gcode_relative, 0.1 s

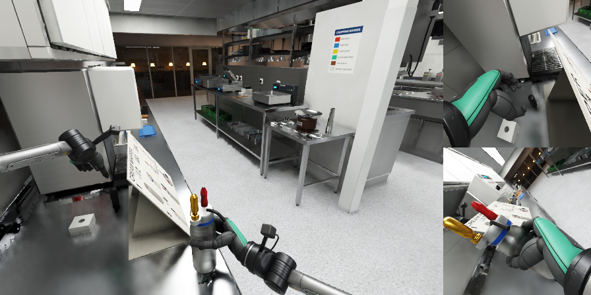R 493 219 114, -27 96 -3, 96 27 0, 51, tips 15 10 124, 21 76 125, 4 75 125, -13 78 121, -27 89 109. L 596 617 183, 36 3 -93, -42 -89 -19, 43, tips 15 -18 124, 24 -76 125, 6 -76 125, -10 -41 66, -21 -39 59. Base. Camera 108 28 534, 88 28 -39, 29 -96 -1

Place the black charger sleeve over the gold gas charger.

T1 G91 G1 X0.0 Y0.0 Z0.0 A0.0 B0.0 C0.0 S35.8
T2 G91 G1 X6.4 Y13.2 Z-20.3 A-2.7 B-2.8 C0.1 S43.5
